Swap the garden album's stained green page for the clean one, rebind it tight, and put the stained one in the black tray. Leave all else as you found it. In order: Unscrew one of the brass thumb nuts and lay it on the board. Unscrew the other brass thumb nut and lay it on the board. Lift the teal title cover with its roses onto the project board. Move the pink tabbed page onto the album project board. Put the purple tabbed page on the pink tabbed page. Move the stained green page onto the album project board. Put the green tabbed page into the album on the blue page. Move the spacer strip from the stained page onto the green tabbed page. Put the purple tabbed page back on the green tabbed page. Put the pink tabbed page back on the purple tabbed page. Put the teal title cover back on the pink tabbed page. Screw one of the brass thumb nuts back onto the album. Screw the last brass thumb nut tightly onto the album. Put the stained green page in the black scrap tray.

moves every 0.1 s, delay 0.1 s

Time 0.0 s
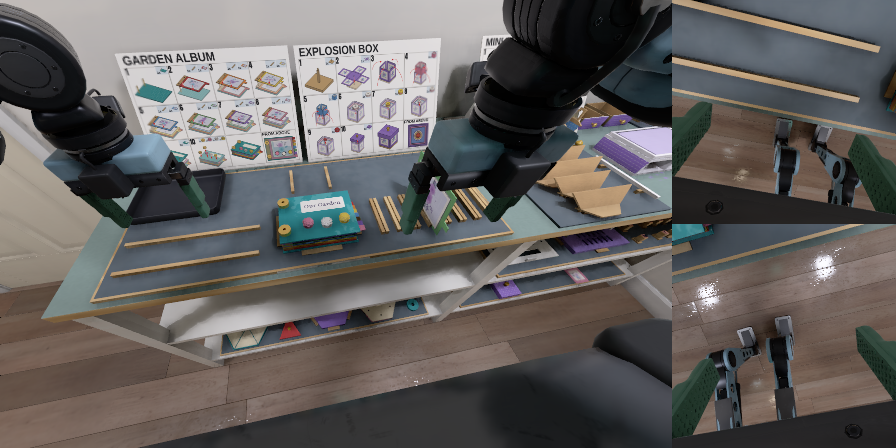C551 R539559299499600500599501517110e614518291 L433571311500600500598500517110e378528257 E490551

hold
B505498500
B517494501
B531489503
B539487503
B537488503
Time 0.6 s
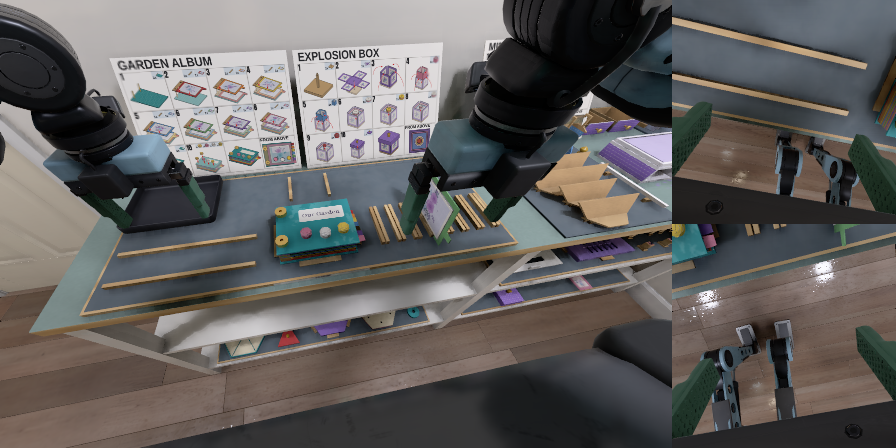C551 R539558299500600500599500517110e614518292 L433571312500600501598500517110e378528258 E490551

B526491502
hold
hold
hold
hold
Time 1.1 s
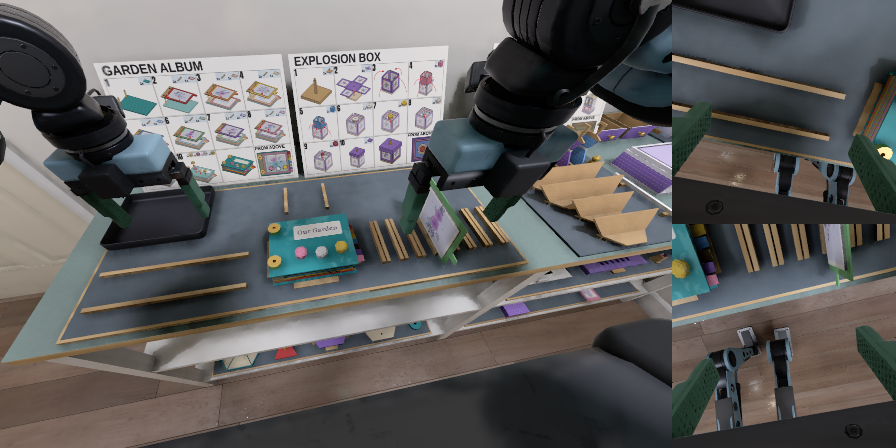C551 R539559299499600500599501517110e614518292 L433571311500600500598500517110e378528258 E490551

hold
hold
hold
hold
hold
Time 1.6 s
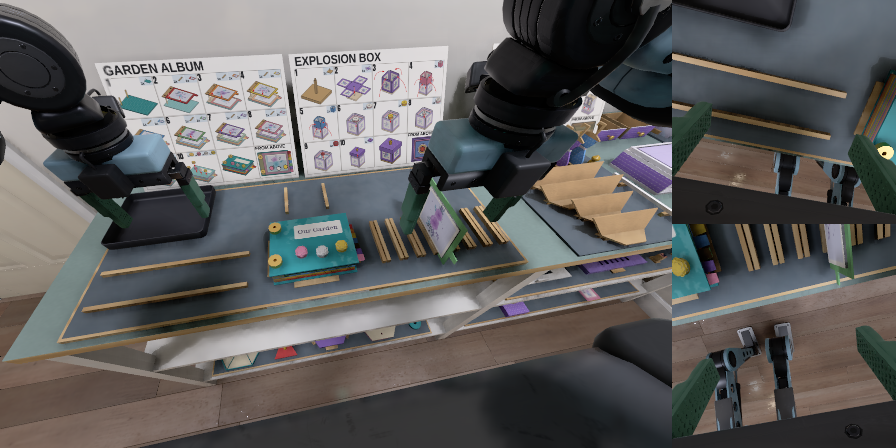C551 R539559299499600500599501517110e614518291 L433571311500600500598500517110e378528257 E490551

E504500
E520500
E541500
E553500
E544500
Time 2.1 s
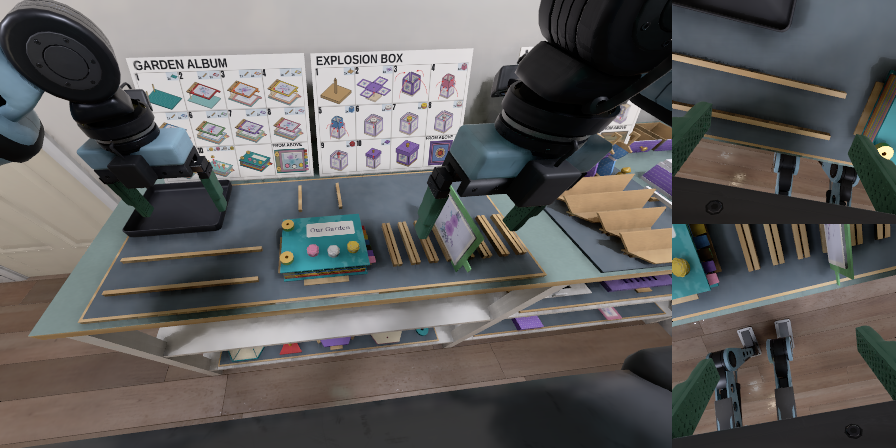C551 R545559295499600500600501506110e619518279 L441571318500600500600500507110e381528270 E496551

hold
hold
hold
hold
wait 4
R498501498499501501500
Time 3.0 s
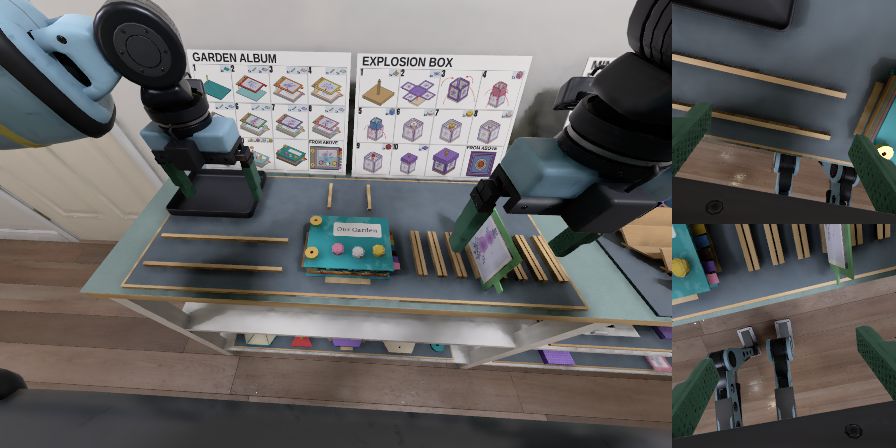C551 R553559289499600500600501494110e624518264 L452571325500600500600500495110e387528284 E503551

R495502496497502503500
R492503495496503505500
R490504493494504506500
R487504489492505507500e501502500
R483504487490507509500e501503500
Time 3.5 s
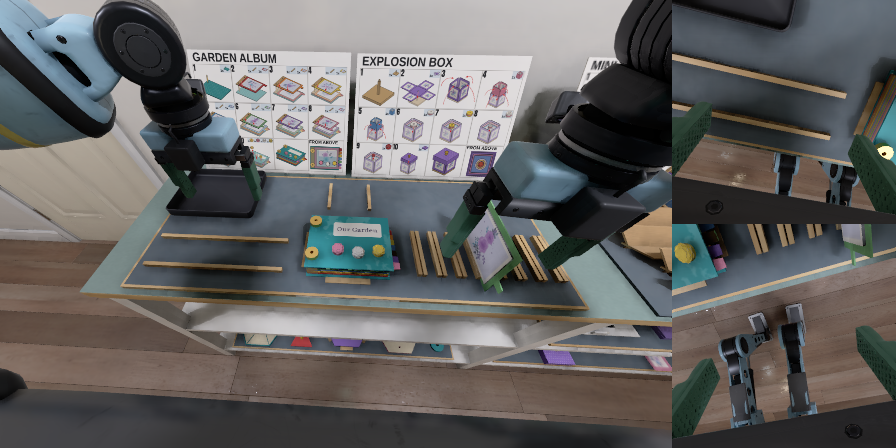C551 R549560286491599492599508489110e624519265 L452571325500600500600500495110e387528284 E503551

R481503486488509510500e501506501
R478501485486510512500e501507501
R476499484484512513500e503506499
R474496483481514513500e502507500
R472493484479516513500e502510501
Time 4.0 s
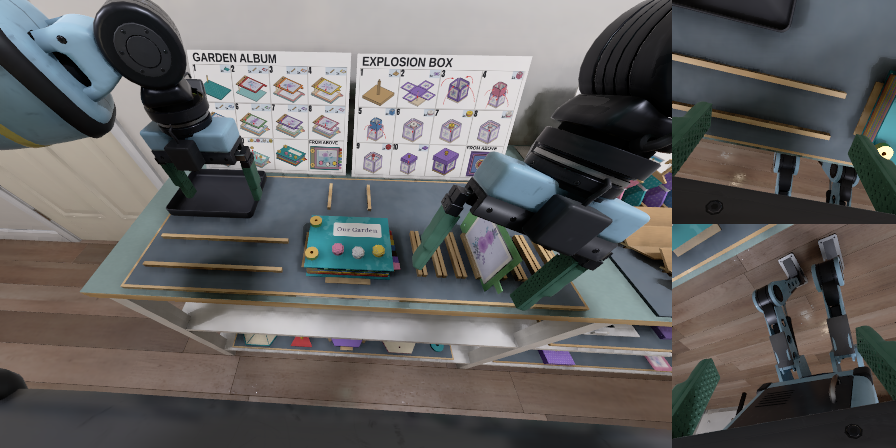C551 R537561278467590471591522466110e625522265 L452571325500600500600500495110e387528284 E503551

R470489486477518513500e502510501
R470485489474520513500e503511500
R470481493471522513500e502512500
R470477499468524513500e504512498
R472475507465525512500e504513499
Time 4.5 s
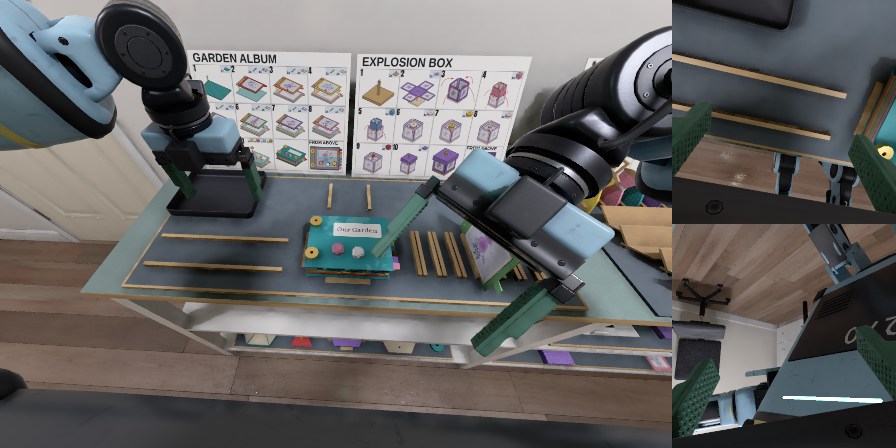C551 R520553272434559453565514425110e626527266 L452571325500600500600500495110e387528284 E503551

R474474515463526511500e503513499
R477474524460526510500e503512499
R481475534458527509500
R485479543456528508500
R490484551455528508500e502512499
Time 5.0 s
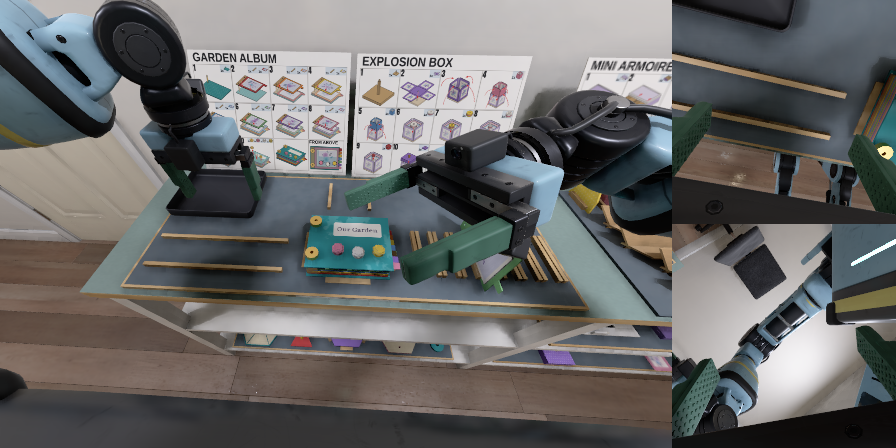C551 R508539285406512469523458412110e627533265 L452571325500600500600500495110e387528284 E503551

R496488558455528508500e500510500
R501494563454528507500e499509501
R506500565455528507500e498507502
R511504564456527508500e497505503
R514507561458526508500
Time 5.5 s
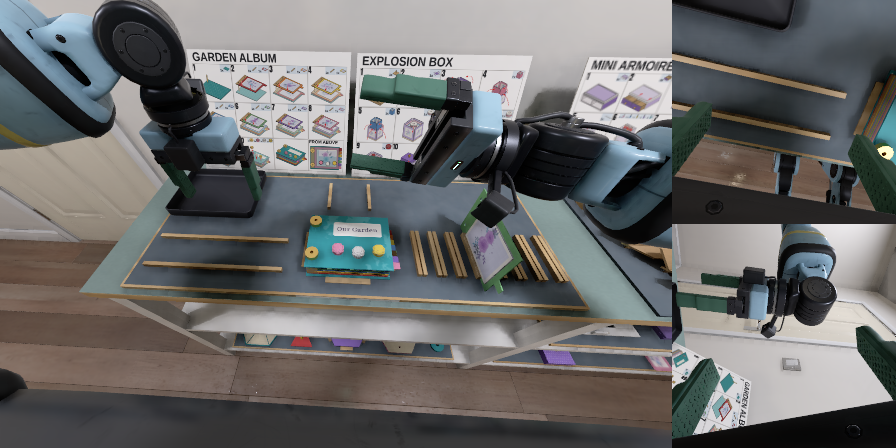C551 R508535318403493522501404471110e627538266 L452571325500600500600500495110e387528284 E503551

R517509556459525507500
R519510550461524506500
R520511542463523506500e493499507
R519512534464522505500e495500506
R519515525465520504500e493496507
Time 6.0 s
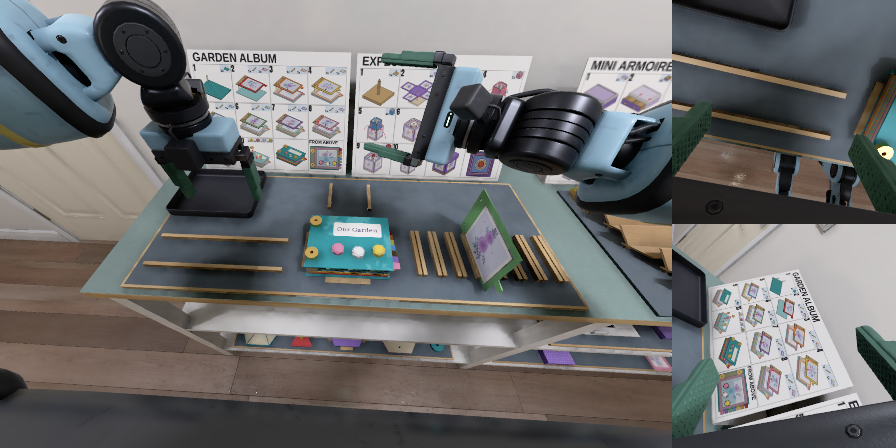C551 R518542345423514562517411542110e625538268 L452571325500600500600500495110e387528284 E503551

R519516518468518503500e494494506
R519517510470517501500e495494505
R520518502471515498500e496493504
R520519496472514496500e497492503
R521518491474512494500e495492504
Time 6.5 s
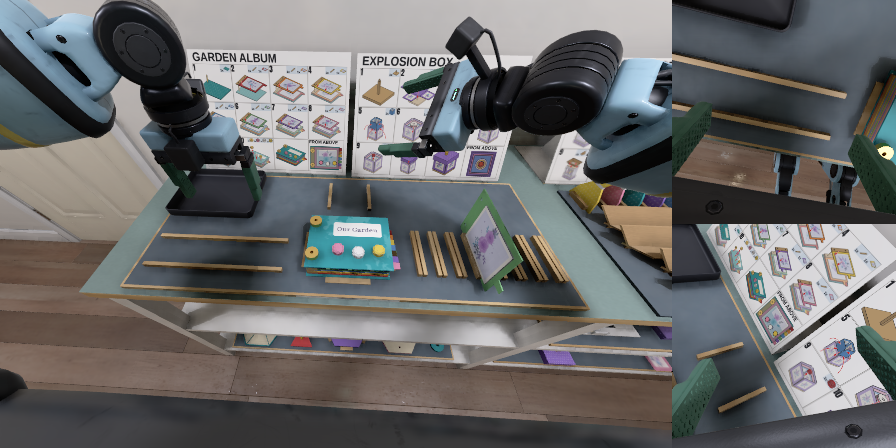C551 R529551351443552564539448576110e622535271 L452571324500600500600500495110e387528284 E503551

R522516488476511493500
R524515485478509491500
R525514483480508490500
R525511481482507490500
R526508480483506489500
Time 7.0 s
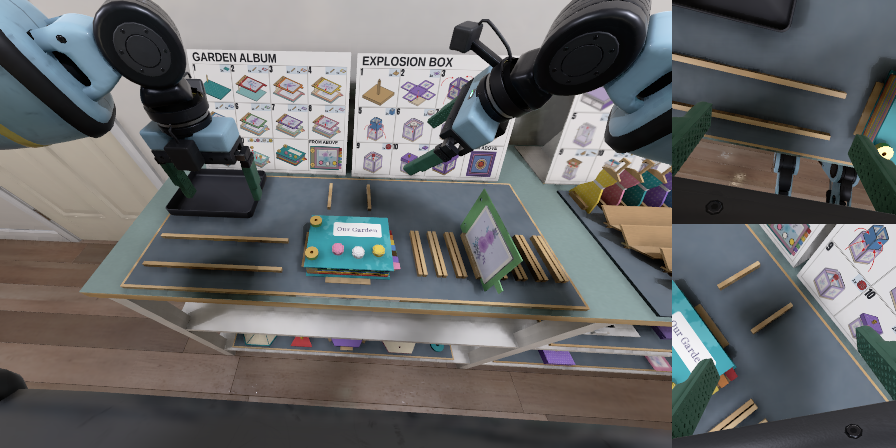C551 R542559343464582544549476584110e620531272 L452571325500600500600500495110e387528284 E503551

R526506480484504489500
R525504480486504489500
R524502481487503490500
R522499482488503491500
R520498483489502491500
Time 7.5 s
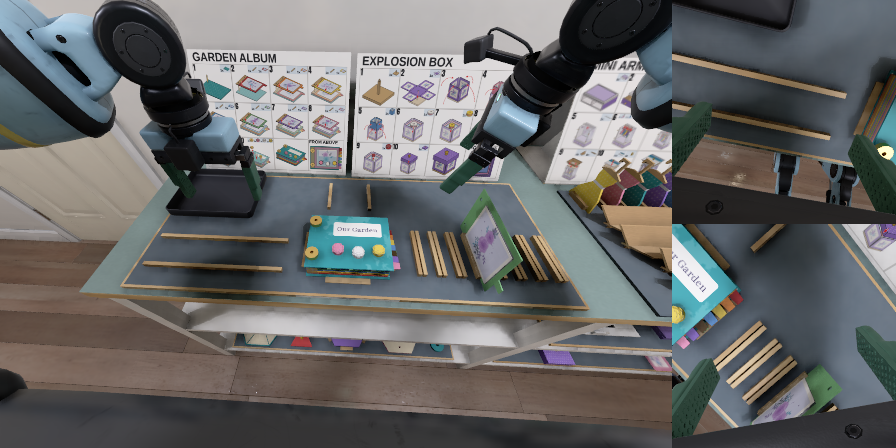C551 R555562332483596521552490585110e621526271 L452571325500600500600500495110e387528284 E503551

R518498484490502492500
R516498486491502493500
R514497488493501494500
R511496490494500496500
R509497492495501497500
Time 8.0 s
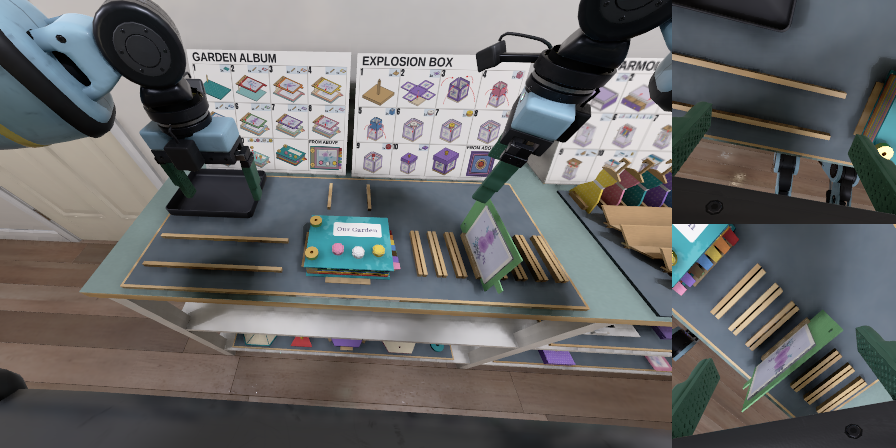C551 R564560324496600505554498584110e621523270 L452571325500600500600500495110e387528284 E503551

R507498494496501497500
R504498496
R502499498499500499500
hold
R500500500
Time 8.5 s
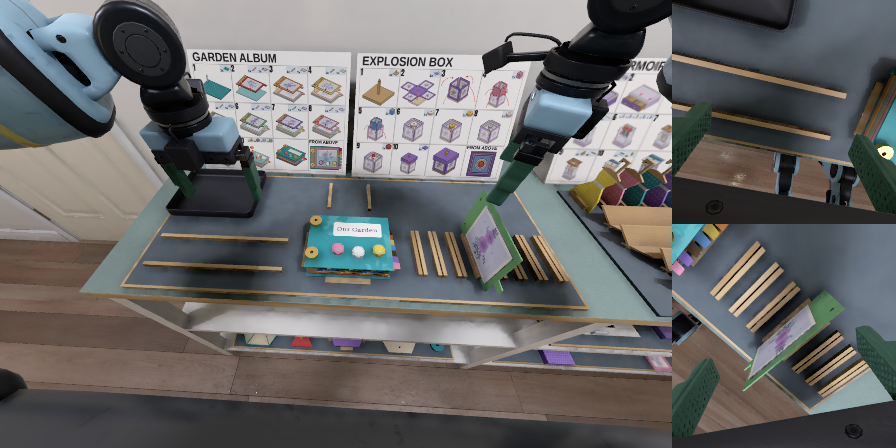C551 R567559321500600500555500584110e621523270 L452571325500600500600500495110e387528284 E503551

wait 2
L504498499500512500460
L508497497500526500460
L513498495500539500460
L516500494500550500460e509501507
L518501493500555500465e510499507
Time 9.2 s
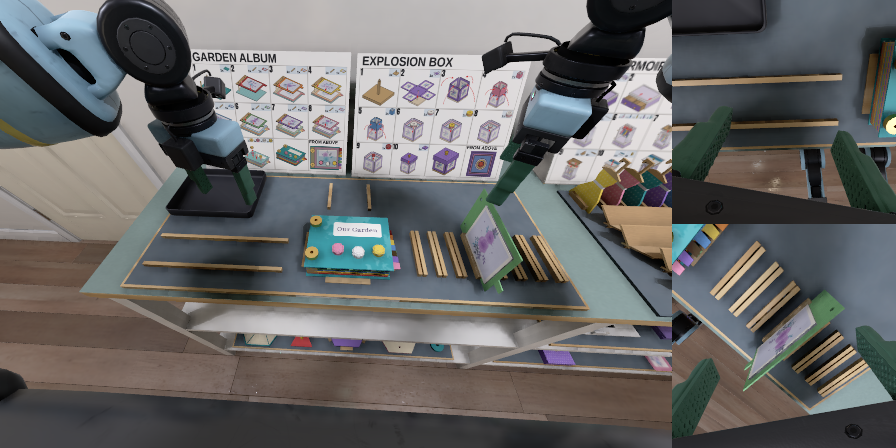C551 R567559321500600500555500584110e621522270 L455570323500600500592500460073e389529285 E503551

L518502493500555500500
L517502493500555500500
L517503494500556500500
L518503494499556500500e513502508
L518503493499556500500e512501507
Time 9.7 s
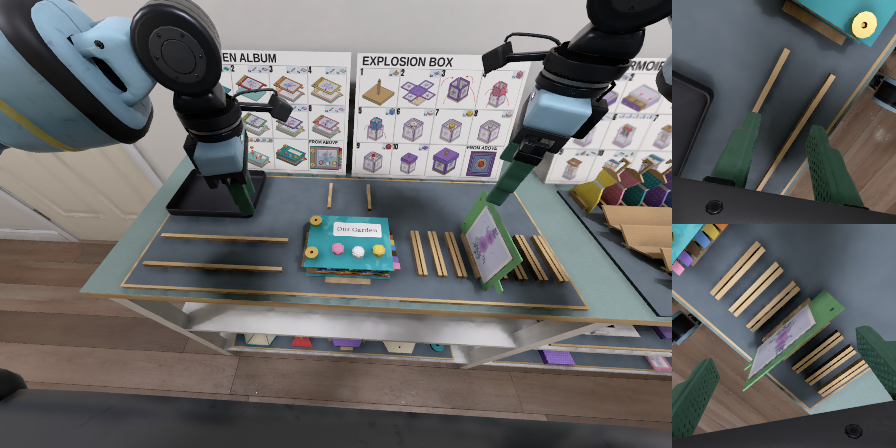C551 R567559321500600500555500584110e621522270 L465571320500600500511500401038e395531290 E503551

L518503493500555500500e512503507
L517504493500555500500e512506507
L517504494500556500500e513506507
L517504494500556500500e514505507
L518505493500555500500e512505506
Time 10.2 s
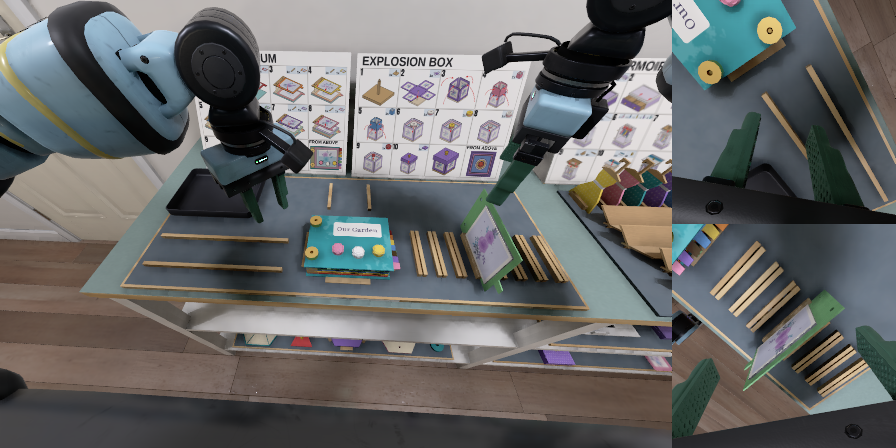C551 R567559321500600500555500584110e621522270 L475573316500600500418499442038e402533294 E503551

L518505493500555499500e514505506
L518505494500556499500e515506506
L517506494500556500500e515506506
L517505493500556500500e514503505
L517505493500554500500
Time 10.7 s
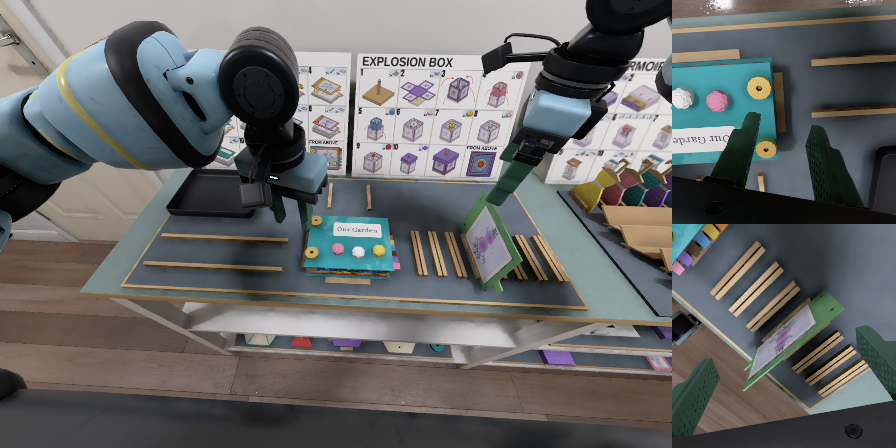C551 R567559321500600500555500584110e621522270 L484576312500600500410500543038e410535297 E503551

L514507495500544500500
L510510497499531500500
L505506498500516500500
L501502499500505500500
L500500500
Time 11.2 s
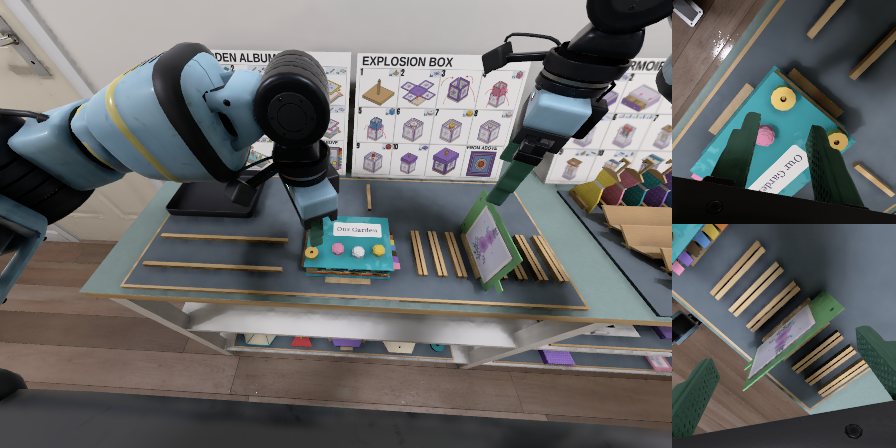C551 R567559321500600500555500584110e621522270 L491579310499600500459500591038e416538299 E503551

hold
hold
L499508500500502500500
L498517499500505500500
L497525499500507500500
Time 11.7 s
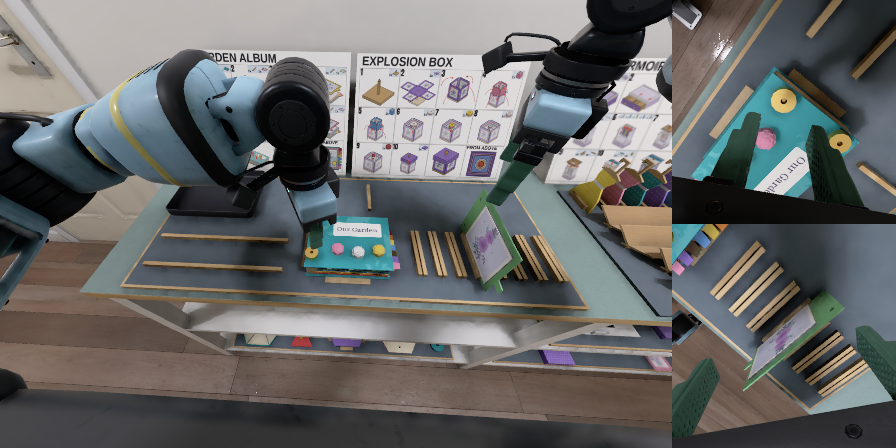C551 R567559321500600500555500584110e621522270 L491582310499600500462500592038e415539299 E503551

L497527499500507499500
L498524499500505499500e496510498
L499518499
L500512499500501500500
L500508500
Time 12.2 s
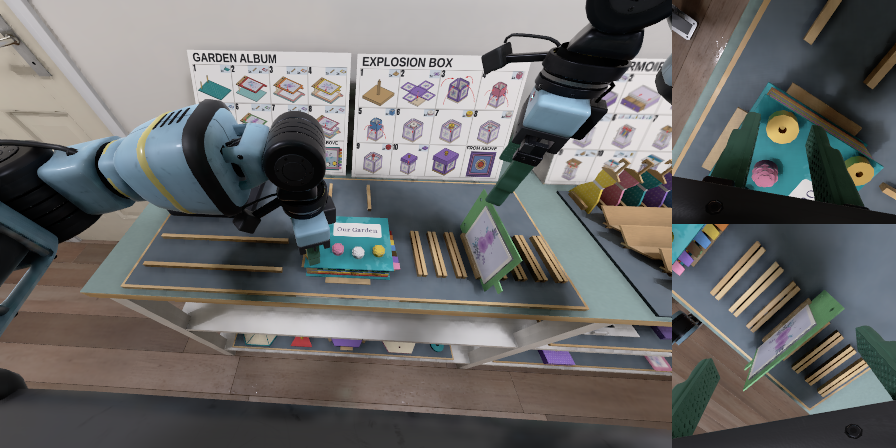C551 R567559321500600500555500584110e621523270 L490594309500600500470500595038e413546298 E503551

L500504500
hold
hold
L500500500500500500476
hold
hold
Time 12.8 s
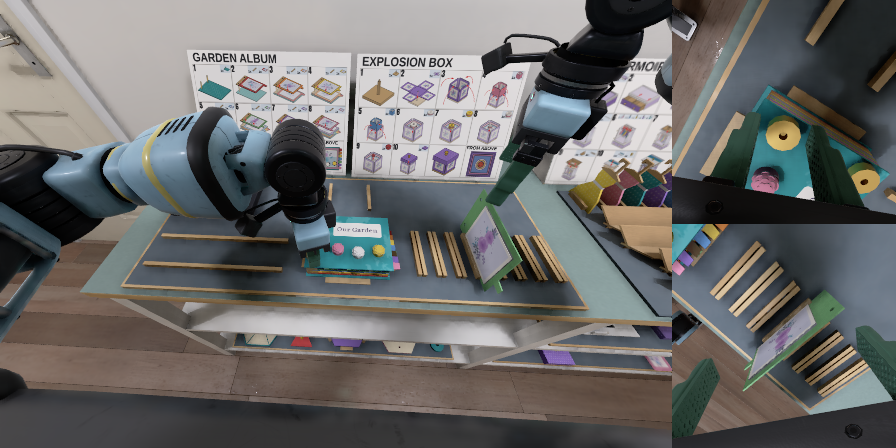C551 R567559321500600500555500584110e621523270 L490596309500600500470500596036e413547298 E503551

hold
hold
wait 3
L500500501500475500500
L500500501500450501500
L500500501500442501500e500501500
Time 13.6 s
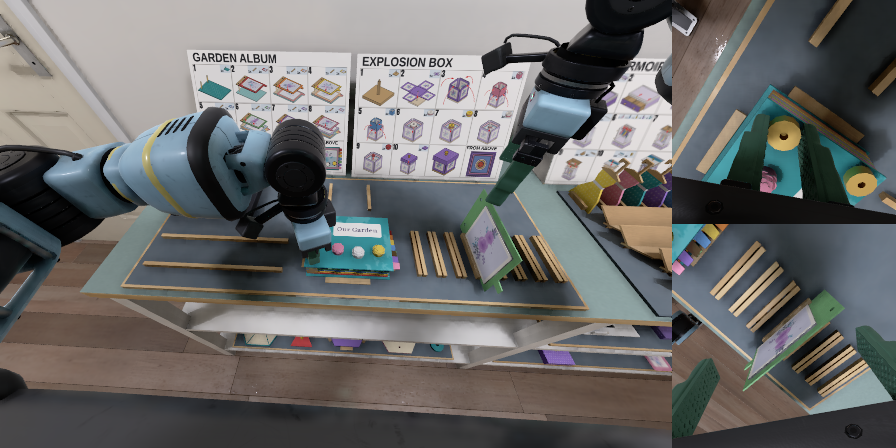C551 R567559321500600500555500584110e621523270 L490596309500600500457500590024e413547298 E503551

L500500500501442500500
L500500501501442500500
L500500501500442501500e502501501
L500500501500441501500
L500500501501441500500
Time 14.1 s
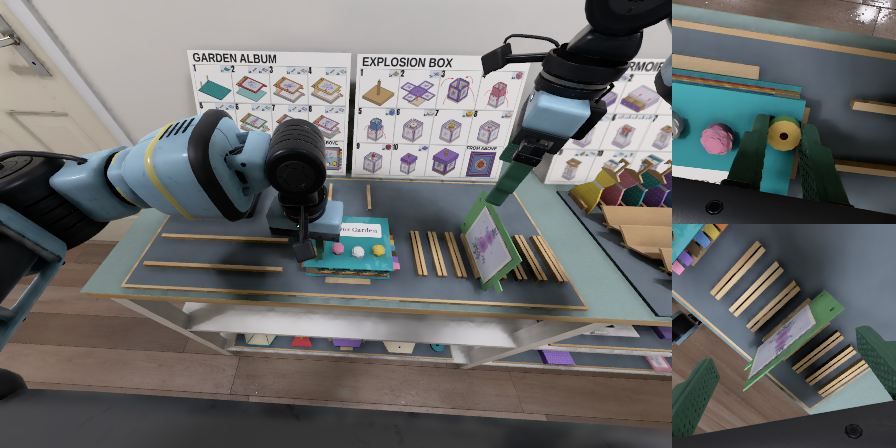C551 R567559321500600500555500584110e621523270 L490595309500600499400500502024e413548298 E503551

L500500501501442500500
L500500501500442501500e500501500
L500499500500441500500
L500500500500441500500
L500499500500442500500
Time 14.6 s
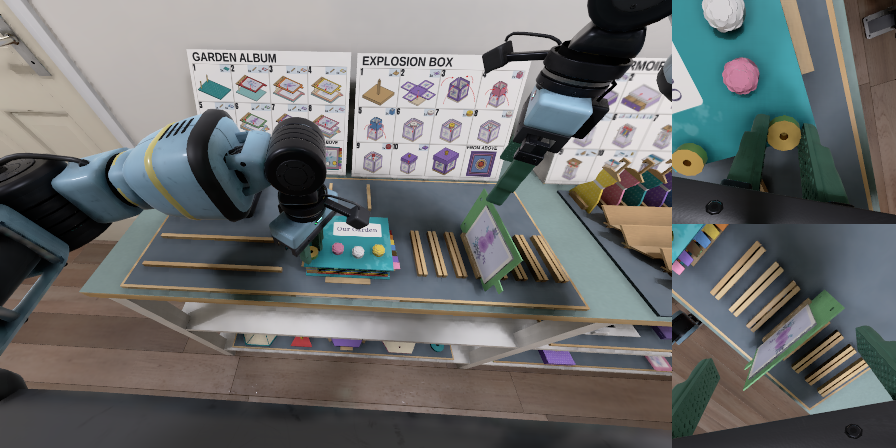C551 R567559321500600500555500584110e621522270 L490595309500600500444500417024e413550298 E503551

L500499500500442500500e501500500
L500499500500442500500
L500499500500442500500
L500499500500442500500
L500500500500441500500
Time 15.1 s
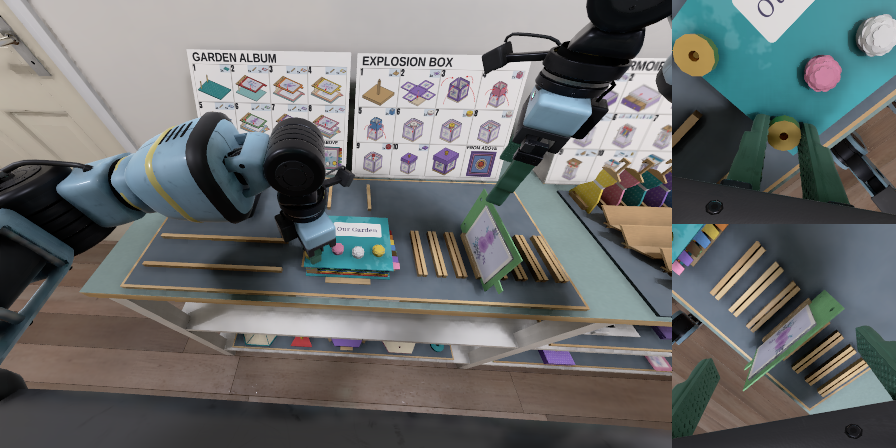C551 R567559321500600500555500584110e621522270 L490595309501600500559500419024e414552298 E503551

L500499500500441500500e501502500
L500499500500442500500
L500499500500442500500
L500500500500442500500e503502500
L500499500500441500500
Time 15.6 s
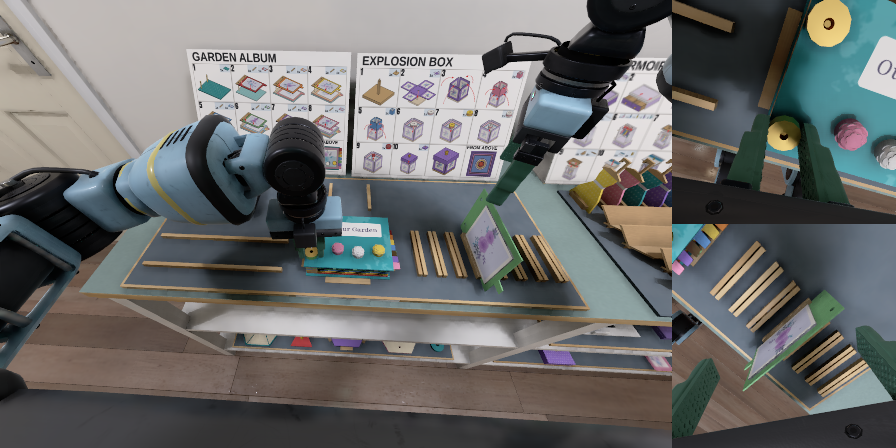C551 R567559321500600500555500584110e621522270 L490595309501600500599499517024e414555297 E503551

L500499500500441500500
L500500500500442500500
L500499500500446500500
L500499500500466500500
hold
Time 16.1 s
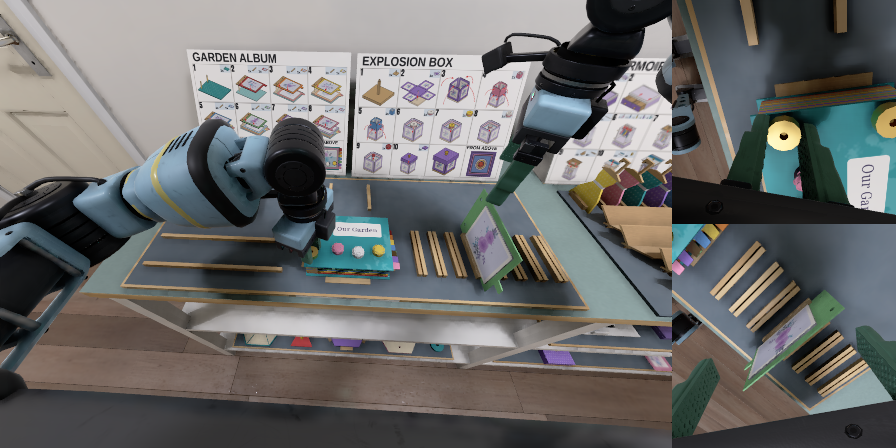C551 R567559321500600500555500584110e621523270 L490595309500600500531500595024e415558297 E503551

hold
L500500500500500500500
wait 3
L500499500500500500510
L500499500500500500509
hold
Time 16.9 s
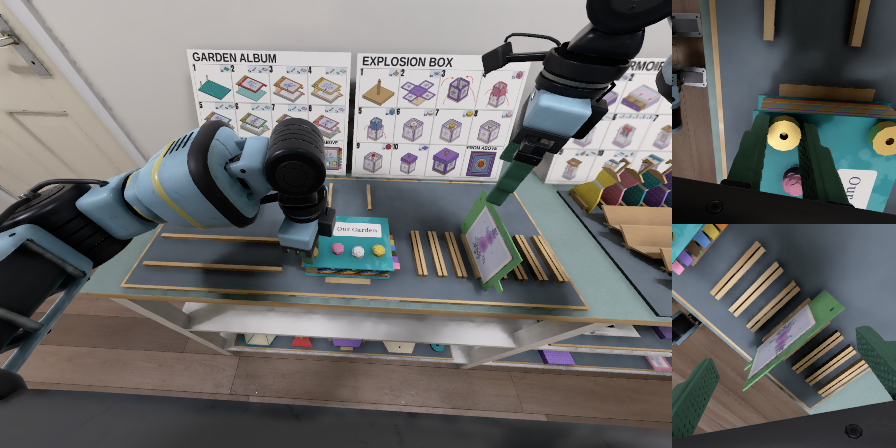C551 R567559321500600500555500584110e621523270 L490595309500600500521500598024e415559297 E503551

hold
L501500500500513500500e497482503
L500500500500537500500e494467504
L499500500500553500500
L500500500499557500500e498490501
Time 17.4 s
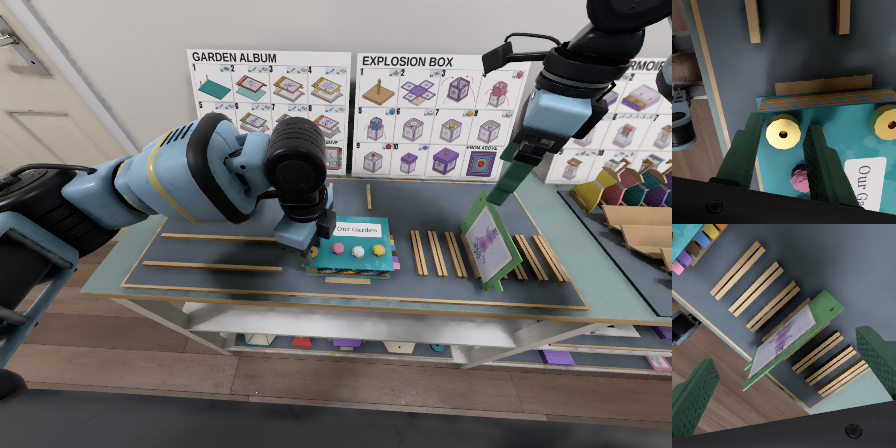C551 R567559321500600500555500584110e621522270 L490595309500600501546499589033e414551298 E503551

L500501500499558500500
L500500500500558500500
L500500500500558500500
L500500500500558500500e499496500
L500500500500558500500
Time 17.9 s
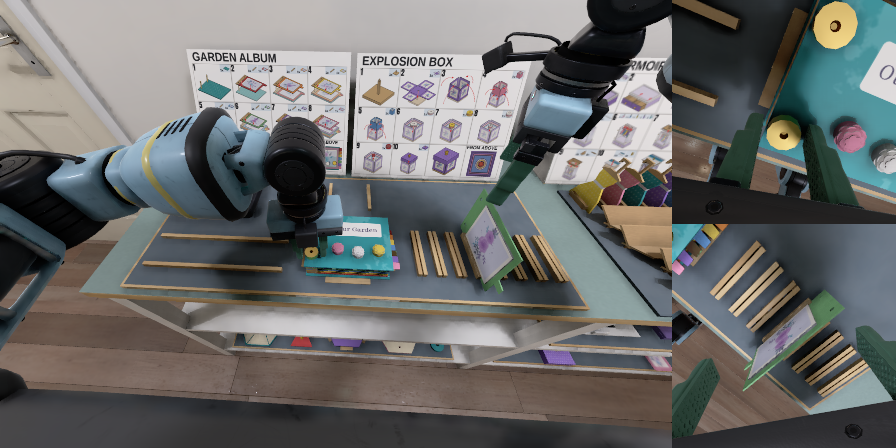C551 R567559321500600500555500584110e621522270 L490595309500600500600500500033e413549298 E503551

L500500500500558500500
L500500500500559500500e499497500
L500500500500559500500
L500500500500558500500
L500500500500558500500e499496500
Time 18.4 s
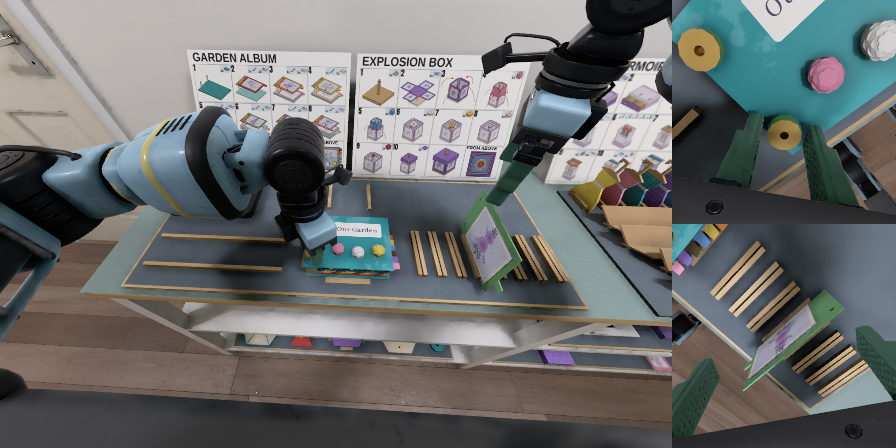C551 R567559321500600500555500584110e621523270 L490595309500600500544500410033e413547298 E503551

L500499500500558500500
L500499500500558500500
L500501500500558500500
L500501500500558500500e502496501
L500500500500558500500
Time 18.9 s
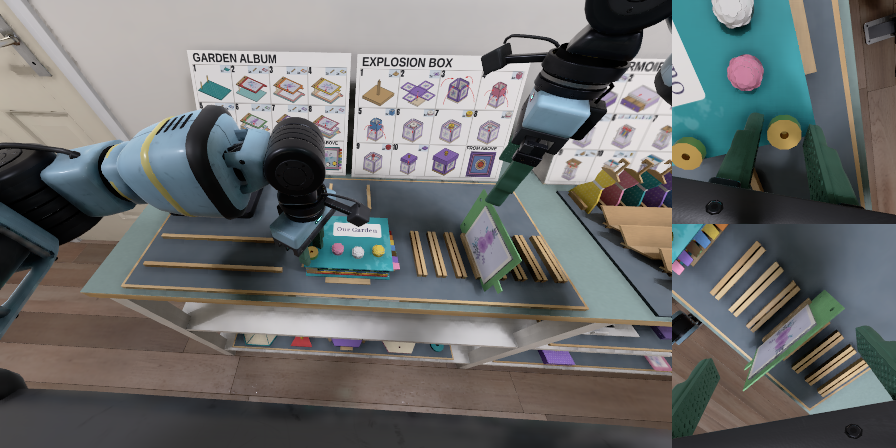C551 R567559321500600500555500584110e621523270 L490595309500600500440500420033e413547298 E503551

L500499500500558500500
L500499500500559500500
L500500500500559500500e500497500
L500500500500558500500
L500500500500558500500
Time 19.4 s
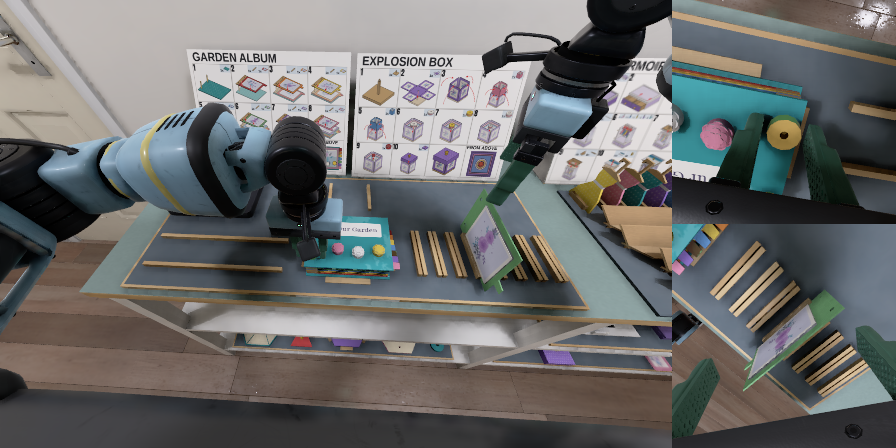C551 R567559321500600500555500584110e621522270 L490595309500600500402500519033e413545298 E503551

L500501500500558500500
L500500501500558500500e499496500
L500500500500545500486
L500500500500522500500
hold
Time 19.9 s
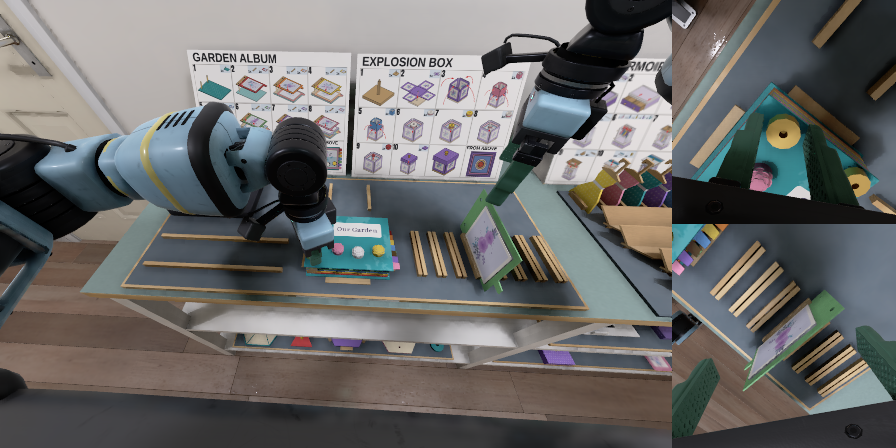C551 R567559321500600500555500584110e621523270 L490595309499600501465499594028e413544298 E503551

hold
L499500500500486500500
L499500500500463500494
L500500500500447500500e500500500
L500500500500442500500
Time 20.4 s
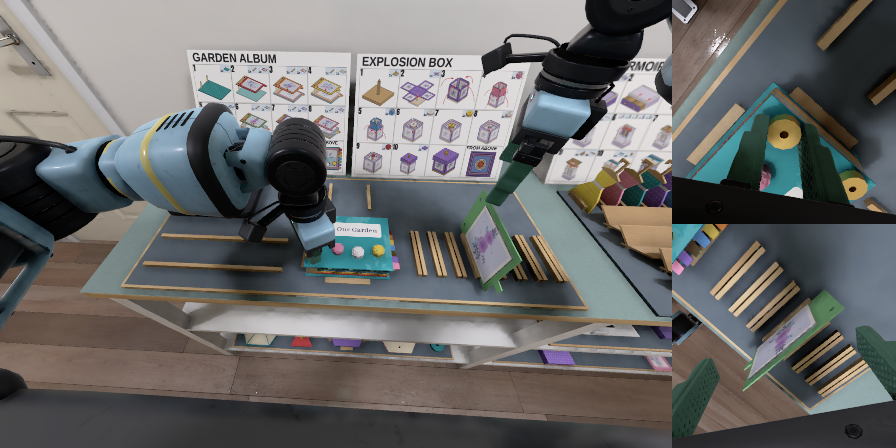C551 R567559321500600500555500584110e621523270 L490595309500600500446500584025e413545298 E503551

L500500500500442500500
L500500500500442500500e499501500
L500500500500442500500
L500500500500441500500
L500500500500441500500e501500500
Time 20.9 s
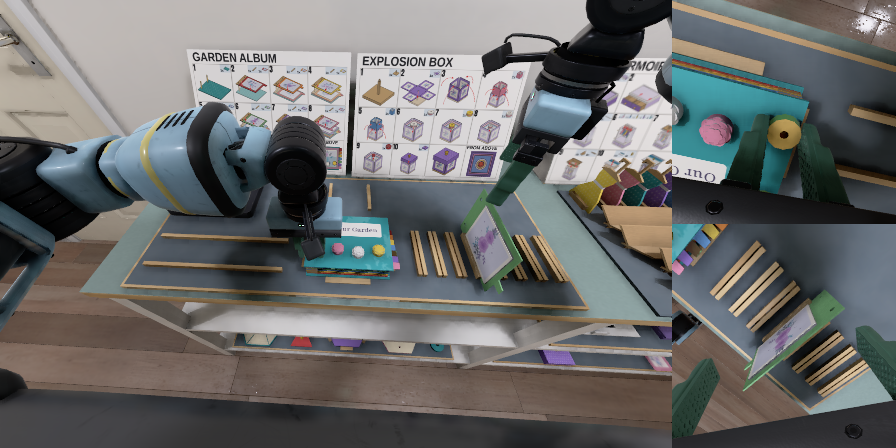C551 R567559321500600500555500584110e621523270 L490595309500600500400500490025e413545298 E503551

L500500500500442500500
L500500500500442500500
L500500500500442500500
L500500500500442501500e500501500
L500500500500442501500
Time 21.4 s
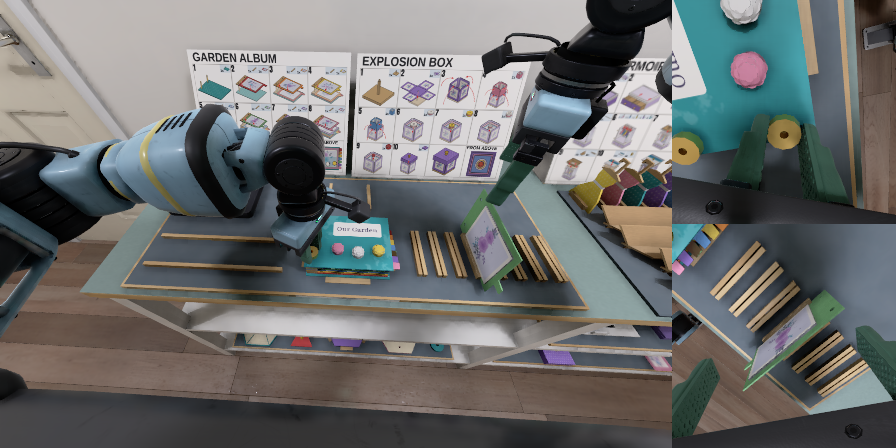C551 R567559321500600500555500584110e621523270 L490595309500600499454500411025e413546298 E503551

L500500500500442500500
L500500500501441500500e500501500
L500500500501441500500
L500500501500442500500
L500500501500442500500e501501500
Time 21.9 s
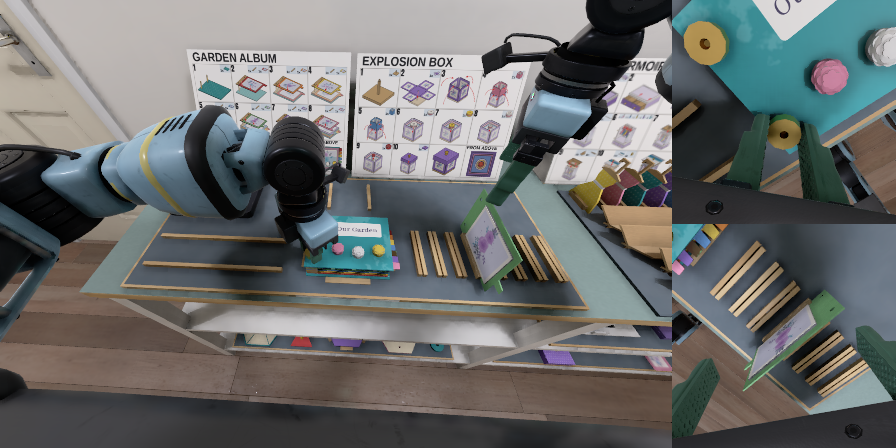C551 R567559321500600500555500584110e621523270 L490595309500600500568500427025e413547298 E503551

L500500501500442500500
L500500501500442500500
L500500501501441500500e501501500
L500500501501441500500
L500500501500442500500
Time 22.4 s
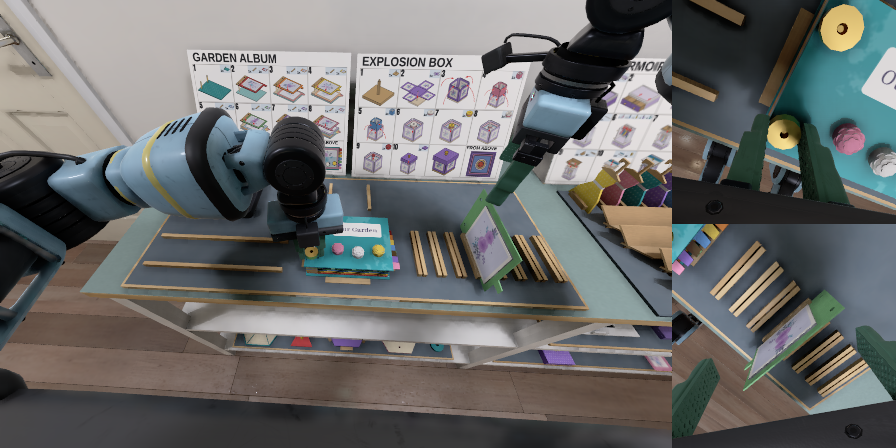C551 R567559321500600500555500584110e621523270 L490595309500600500596500528025e413549298 E503551

L500500501500442500500e500502500
L500500501500442500500
L500500501500455500500
L500500500500478500500
L499500500500494500510
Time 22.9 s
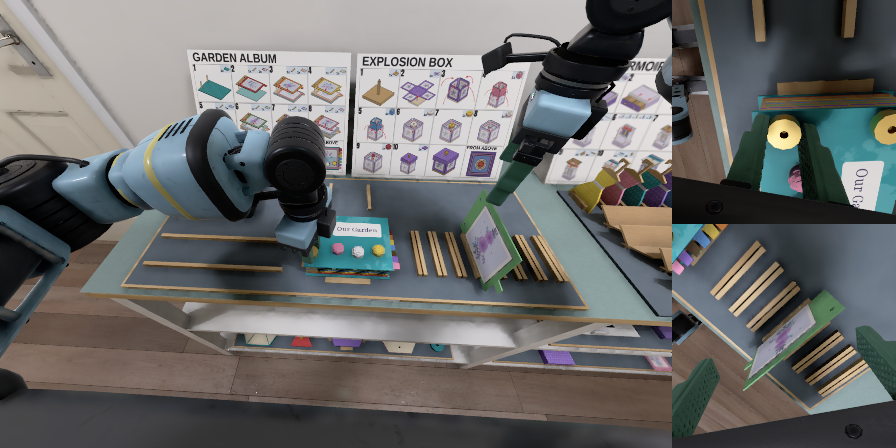C551 R567559321500600500555500584110e621523270 L490595309500600500526500597025e414550298 E503551

L499500500500500501508
L500500500
hold
L500500500500513500500
L500500500500537499500e498496500
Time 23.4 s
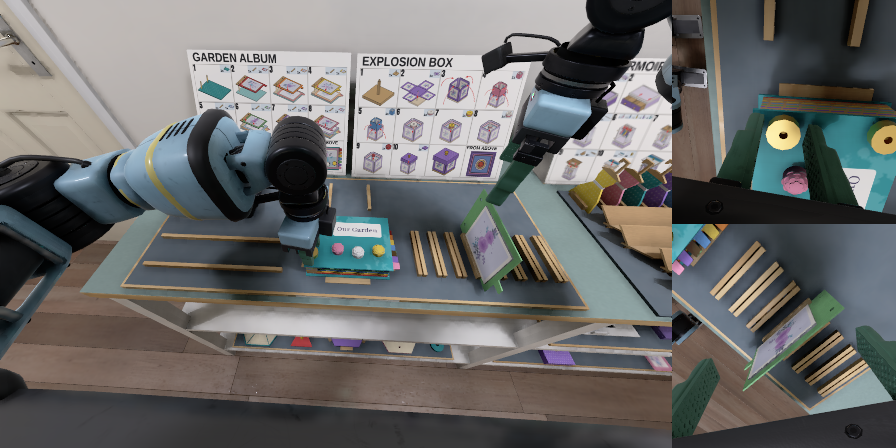C551 R567559321500600500555500584110e621523270 L490595309499600500521500598033e414550298 E503551

L500500500500553499500
L500500500500557500500
L500500500500558500500e499496500
L500500500500558500500
L500499500500558500500
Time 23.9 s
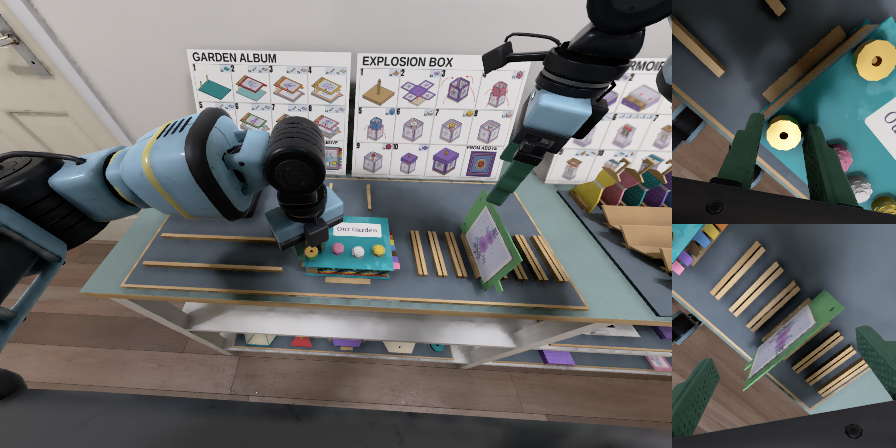C551 R567559321500600500555500584110e621522270 L490595309500600500590500543033e413549298 E503551

L500500500500559500500
L500500500500559500500e499495500
L500500500500558500500
L500500500500558500500
L500501500500558500500
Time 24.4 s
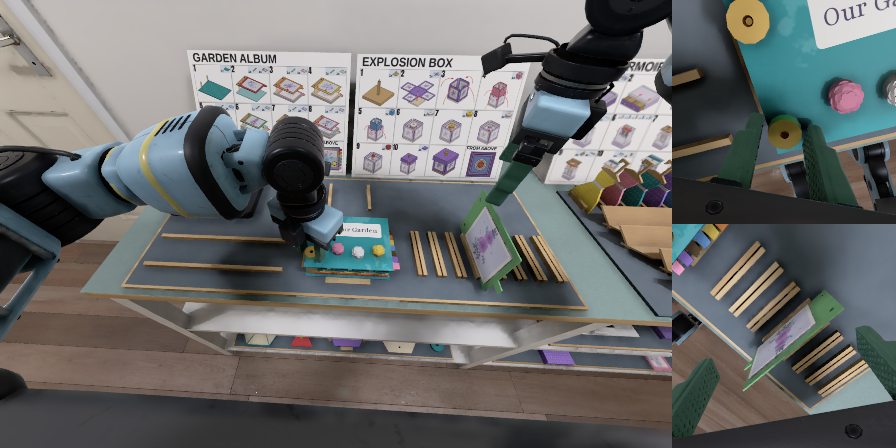C551 R567559321500600500555500584110e621523270 L490595309501600500579500438033e413547298 E503551

L500500500500545500500
L500500500500521501500
L500500500500505501500
hold
hold
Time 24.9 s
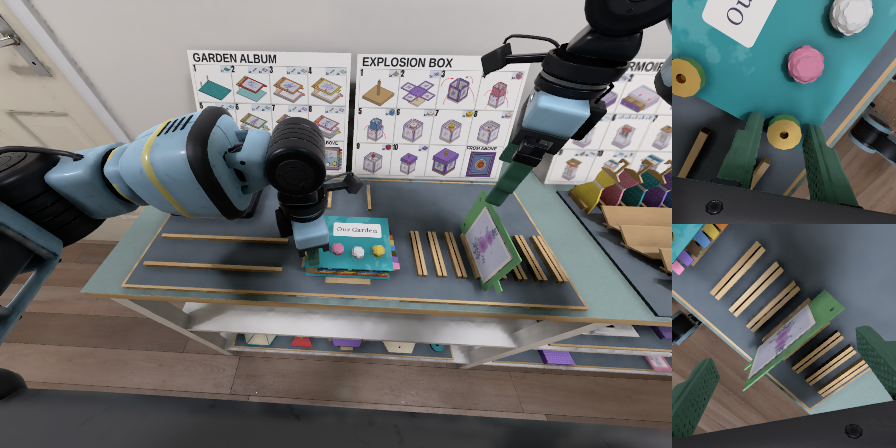C551 R567559321500600500555500584110e621523270 L490595309500600500527500404033e413547298 E503551

L500500500500524500500e498496500
L500500500500549500500
L500499500500558500500
L500500500499558500500e499498500
L500500500499558500500
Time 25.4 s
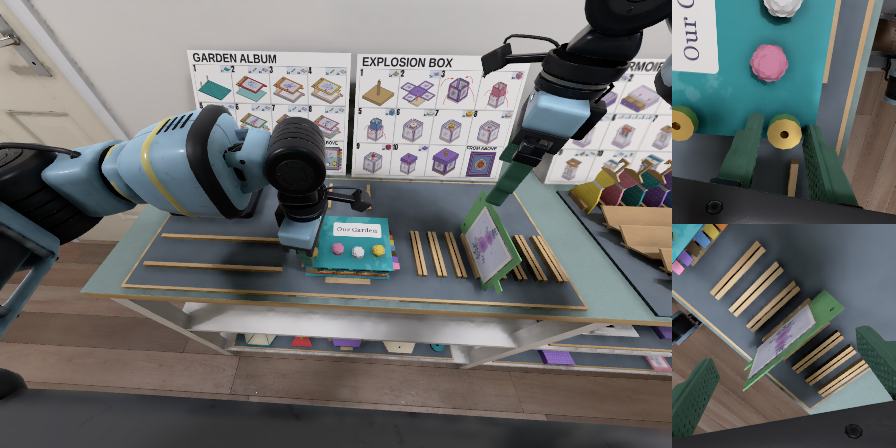C551 R567559321500600500555500584110e621523270 L490595309500600500469500405033e413546298 E503551

L500500500500558500500
L500500500500558500500e499498500
L500500500500559500500
L500500500500559500500
L500500500500558500500e498498500
